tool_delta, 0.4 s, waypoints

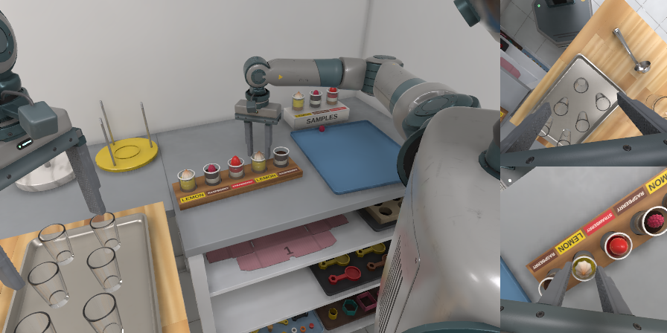R 8 553 894, 0 100 0, -94 0 35, 46. L -270 322 319, 0 100 0, -37 0 -93, 128. Base. Camera 637, -2 56 83, 100 4 0

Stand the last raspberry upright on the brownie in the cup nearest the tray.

R501501498500500531500 L500500500500500500500 B500500500
